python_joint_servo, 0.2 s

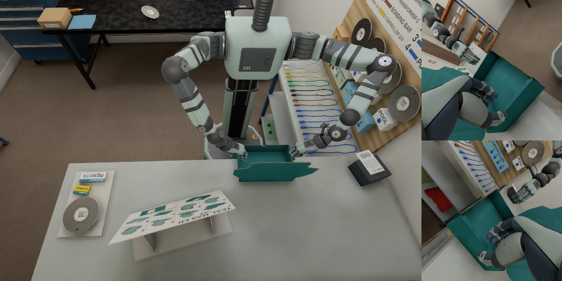R joints 116 23 25 105 -7 -15 -100, 456 -78 953, 10 4 -99, -2 100 4, 25, tips 13 21 104, 17 59 105, 4 59 105, -10 60 102. L joints 109 56 49 104 28 -25 -127, 456 201 971, 11 -3 -99, -2 100 -3, 27, tips 12 -20 104, 18 -59 105, 4 -59 106, -10 -59 102. Torso joints 831. Base. Camera 909 -198 1874, -50 0 -86, 0 100 0
right.servo_j([2.017, 0.408, 0.433, 1.831, -0.128, -0.264, -1.752])
right.gripper.move(0.025)
right.move_thumb(0.013, 0.021, 0.104)
right.move_index(0.017, 0.059, 0.105)
right.move_middle(0.004, 0.059, 0.105)
right.move_ring(-0.010, 0.060, 0.102)
left.servo_j([1.897, 0.980, 0.852, 1.822, 0.496, -0.433, -2.210])
left.gripper.move(0.027)
left.move_thumb(0.012, -0.020, 0.104)
left.move_index(0.018, -0.059, 0.105)
left.move_middle(0.004, -0.059, 0.106)
left.move_ring(-0.010, -0.059, 0.102)
torso.move(0.831)
base.move(0.000, 0.000, 0.000)

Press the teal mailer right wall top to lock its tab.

right.servo_j([2.014, 0.407, 0.433, 1.828, -0.128, -0.261, -1.751])
right.gripper.move(0.026)
right.move_thumb(0.013, 0.020, 0.105)
right.move_index(0.017, 0.058, 0.105)
right.move_middle(0.003, 0.060, 0.105)
left.servo_j([1.896, 0.979, 0.852, 1.822, 0.495, -0.432, -2.210])
